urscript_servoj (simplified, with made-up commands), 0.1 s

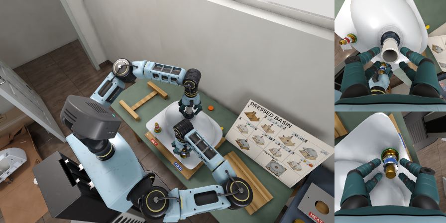R joints 79 40 -84 126 -97 94 115, 351 -93 156, 0 0 -100, -86 50 0, 38, tips 19 -27 131, 19 27 131, -19 27 131, -19 -27 131. L joints 117 8 -104 74 -61 88 21, 483 -12 301, -1 0 -100, 75 -66 0, 41, tips 19 28 131, 19 -29 131, -19 -29 131, -19 29 131. Torso joints 671. Base. Camera 86 -344 1013, 35 47 -81, 73 -68 -7
right: servoj([1.3837, 0.7054, -1.4676, 2.2002, -1.6955, 1.6406, 2.0116])
right: rq_move(168)
right: set_thumb([0.019, -0.027, 0.131])
right: set_index([0.019, 0.027, 0.131])
right: set_middle([-0.019, 0.027, 0.131])
right: set_ring([-0.019, -0.027, 0.131])
left: servoj([2.0397, 0.1390, -1.8167, 1.2956, -1.0728, 1.5424, 0.3656])
left: rq_move(162)
left: set_thumb([0.019, 0.028, 0.131])
left: set_index([0.019, -0.029, 0.131])
left: set_middle([-0.019, -0.029, 0.131])
left: set_ring([-0.019, 0.029, 0.131])
set_torso([0.671])
set_base([0.000, 0.000, 0.0000])

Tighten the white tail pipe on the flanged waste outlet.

left: servoj([2.0830, 0.0918, -1.8939, 1.2373, -1.0086, 1.5071, 0.9071])
left: rq_move(161)
left: set_middle([-0.019, -0.028, 0.130])
